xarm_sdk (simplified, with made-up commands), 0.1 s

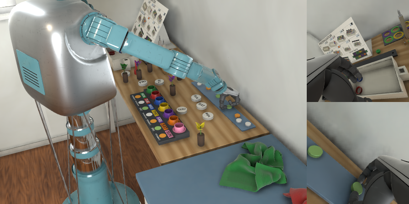R 561 -426 4, 0 0 -100, 91 -42 0, 11, tips 17 28 107, 18 63 108, 6 43 74. L 471 400 243, 0 0 -100, -100 -8 0, 47, tips 15 -16 125, 21 -78 126, 4 -78 126. Base. Camera -688 -1311 983, 56 64 -52, 72 -69 -8
right.set_servo_cartesian([561.1, -426.3, 4.5, -179.9, -0.2, 65.2])
right.set_gripper_position(94)
right.move_thumb(17.4, 27.6, 107.0)
right.move_index(17.6, 63.1, 108.2)
right.move_middle(6.4, 43.5, 74.2)
left.set_servo_cartesian([471.5, 399.6, 243.3, 179.8, 0.0, -85.2])
left.set_gripper_position(417)
left.move_thumb(15.1, -15.7, 124.8)
left.move_index(21.1, -77.5, 125.8)
left.move_middle(3.9, -78.2, 125.5)
base.move(0.0, 0.0, 0.0)

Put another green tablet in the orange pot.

right.set_servo_cartesian([560.6, -426.2, 3.7, -179.8, -0.2, 65.2])
right.set_gripper_position(79)
right.move_thumb(17.4, 28.6, 106.0)
right.move_index(17.6, 61.1, 107.2)
right.move_middle(6.4, 43.5, 72.3)
left.set_servo_cartesian([471.5, 399.5, 243.3, 179.8, 0.0, -85.2])
left.set_gripper_position(416)
left.move_thumb(15.4, -15.0, 124.8)
left.move_index(21.1, -77.3, 125.8)
left.move_middle(4.0, -77.8, 125.5)
base.move(-0.1, -0.1, 0.0)
